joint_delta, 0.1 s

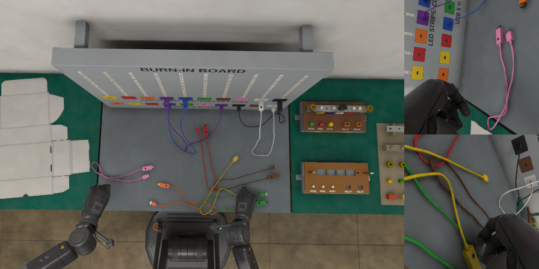R joints -24 14 -14 125 -26 -68 13, 289 -265 2, 1 -42 -91, 100 3 0, 17, tips 17 25 107, 17 70 108, 6 44 73, -10 41 64, -21 39 58. L joints -14 77 -29 138 -4 -55 33, 319 333 110, 33 47 -82, -82 58 0, 17, tips 17 -25 106, 17 -69 108, 6 -43 74, -10 -40 66, -22 -39 60. Torso joints 382. Base. Camera 402 -62 1275, 13 -1 -99, 1 -100 1

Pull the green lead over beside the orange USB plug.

R500500500501500499500501t500500500i500500500m500500501r500500501l500500502 L500500500500500500500501t500500500i500500500m500500500r500500500l500500500 B500500500
